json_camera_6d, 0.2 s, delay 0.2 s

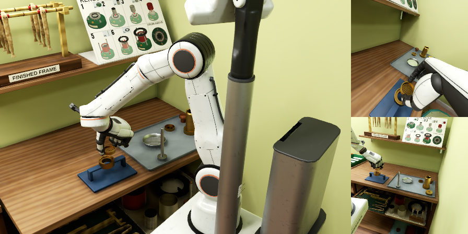R -260 118 1440, -25 73 63, 60 -39 69, 27, tips 21 34 176, 21 101 178, 9 64 89, -15 61 79, -31 60 72. Base. Camera 923, 2 -88 -47
{"arm": {"position": [-0.260, 0.118, 1.440], "rotation": [-0.757, -0.556, 0.343, 0.603, -0.392, 0.695], "gripper": 0.027, "thumb": [0.021, 0.034, 0.176], "index": [0.021, 0.101, 0.178], "middle": [0.009, 0.064, 0.089], "ring": [-0.015, 0.061, 0.079], "little": [-0.031, 0.060, 0.072]}, "base": [0.000, 0.000, 0.000]}

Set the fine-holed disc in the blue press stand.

{"arm": {"position": [-0.274, 0.138, 1.443], "rotation": [-0.765, -0.554, 0.329, 0.587, -0.390, 0.709], "gripper": 0.012, "thumb": [0.022, 0.047, 0.174], "index": [0.023, 0.088, 0.176], "middle": [0.009, 0.064, 0.089], "ring": [-0.015, 0.062, 0.079], "little": [-0.031, 0.060, 0.072]}, "base": [0.000, 0.000, 0.000]}
